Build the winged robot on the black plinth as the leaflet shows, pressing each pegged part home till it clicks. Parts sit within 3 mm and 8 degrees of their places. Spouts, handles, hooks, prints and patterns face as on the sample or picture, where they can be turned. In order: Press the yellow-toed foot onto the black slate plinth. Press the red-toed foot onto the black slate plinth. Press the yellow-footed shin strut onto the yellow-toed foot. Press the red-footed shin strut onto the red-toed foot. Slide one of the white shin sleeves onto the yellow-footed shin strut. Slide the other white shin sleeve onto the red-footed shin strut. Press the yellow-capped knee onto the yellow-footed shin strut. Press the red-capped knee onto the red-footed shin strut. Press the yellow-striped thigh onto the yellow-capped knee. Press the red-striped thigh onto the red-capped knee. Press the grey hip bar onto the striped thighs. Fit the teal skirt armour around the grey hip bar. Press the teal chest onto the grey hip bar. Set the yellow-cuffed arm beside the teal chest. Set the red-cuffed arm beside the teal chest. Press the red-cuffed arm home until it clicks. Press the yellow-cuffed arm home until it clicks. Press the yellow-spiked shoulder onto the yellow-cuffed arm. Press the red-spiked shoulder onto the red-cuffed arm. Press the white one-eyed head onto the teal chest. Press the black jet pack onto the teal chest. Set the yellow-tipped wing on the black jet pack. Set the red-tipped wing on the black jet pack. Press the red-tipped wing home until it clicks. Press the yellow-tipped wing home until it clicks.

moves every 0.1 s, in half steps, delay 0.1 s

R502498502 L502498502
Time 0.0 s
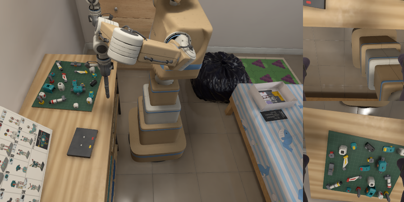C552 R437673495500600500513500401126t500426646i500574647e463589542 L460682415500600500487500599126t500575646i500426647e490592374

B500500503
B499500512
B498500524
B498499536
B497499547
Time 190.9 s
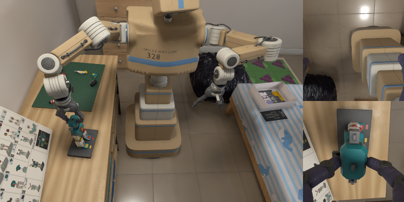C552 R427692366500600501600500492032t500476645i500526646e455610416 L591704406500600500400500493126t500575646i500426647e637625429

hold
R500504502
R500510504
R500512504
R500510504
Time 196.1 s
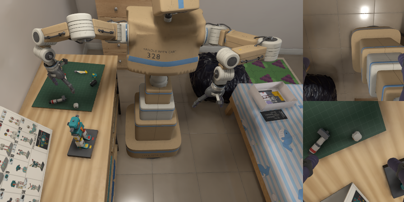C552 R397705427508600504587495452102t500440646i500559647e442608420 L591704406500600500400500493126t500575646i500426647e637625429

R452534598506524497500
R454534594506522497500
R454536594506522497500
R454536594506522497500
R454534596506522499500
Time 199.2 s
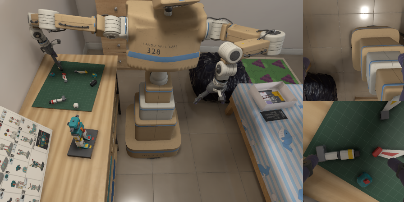C552 R359728502518598510548500412102t500440646i500559647e388633469 L591697406500600500400500493126t500575646i500426647e637618429

B483488500
B484489500
B491494500
hold
hold
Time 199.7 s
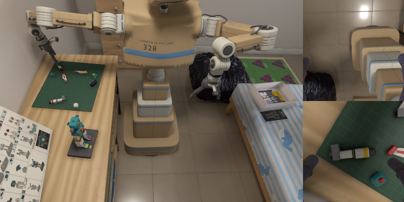C552 R354729509518598510548500412102t500440646i500559647e384633475 L585696413500600500400500493126t500575646i500426647e632618435

hold
hold
hold
hold
hold
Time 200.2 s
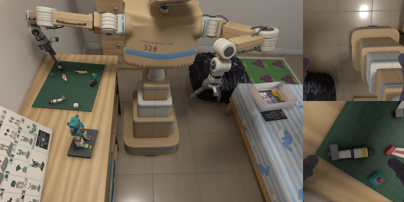C552 R354728508518598510548500413102t500440646i500559647e384633475 L586697412500600500400500493126t500575646i500426647e632618435

R502498502
R500514502
R498532504
R500542504
R504542506
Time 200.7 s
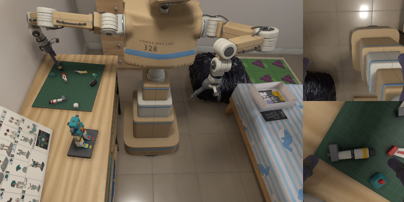C552 R354731508518598510548500413102t500440646i500559647e383635476 L586697412500600500400500493126t500575646i500426647e633618435

R509540507
R509538507
R508534505
R506526503
R504514504
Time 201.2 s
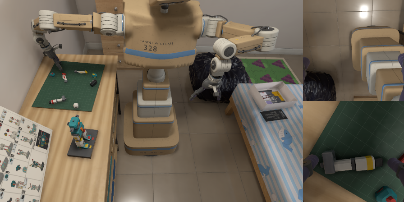C552 R356743509518598510548500412102t500440646i500559647e383641479 L586697412500600500400500493126t500575646i500426647e633618435

hold
hold
Rt500509500i500494500
Rt500515500i500488500
Ri500488500
Rt500500501i500499500
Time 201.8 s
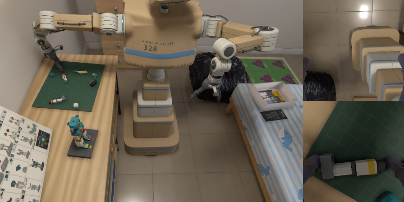C552 R356745510518598510548500413090t500447646i500555647e383642479 L586697412500600500400500493126t500575646i500426647e633618435

Rt500514501i500470499
Rt500534495i500443487
R502498502t500550486i500428471
Rt500551486i500431471
Rt500553484i500429468
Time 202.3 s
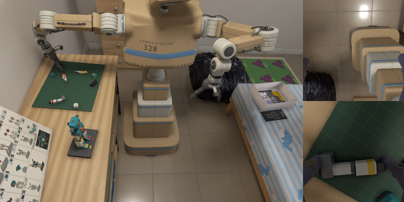C552 R356745510518598510548500413085t500448646i500550647e383642479 L586697412500600500400500493126t500575646i500426647e633618435

hold
hold
R502478502
R502458502
R502450502
R502452502
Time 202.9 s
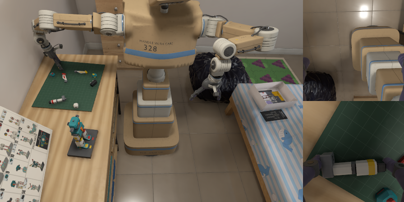C552 R356741510518598510548500412084t500449646i500551647e383640478 L586697412500600500400500493126t500575646i500426647e632618435

R502470502
hold
hold
hold
R502496502 B502503500
